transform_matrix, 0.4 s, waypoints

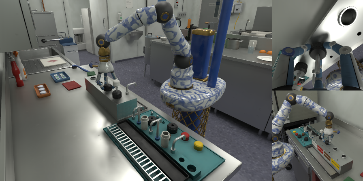R 468 -239 1028, 0 1 -100, -100 6 0, 46, tips 0 -30 147, 29 10 146, -26 21 147. Base. Camera 993 511 1429, -64 -63 -43, -70 72 -1
matrix: -0.057 -0.998 0.005 0.468 -0.998 0.058 0.013 -0.239 -0.013 -0.004 -1.000 1.028; gripper: 0.046; thumb: 0.000 -0.030 0.147; index: 0.029 0.010 0.146; middle: -0.026 0.021 0.147
base: 0.000 0.000 0.000

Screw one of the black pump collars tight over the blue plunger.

matrix: -0.062 -0.998 0.003 0.467 -0.998 0.062 0.013 -0.240 -0.013 -0.002 -1.000 1.027; gripper: 0.054; thumb: 0.000 -0.035 0.146; index: 0.032 0.012 0.146; middle: -0.029 0.022 0.146
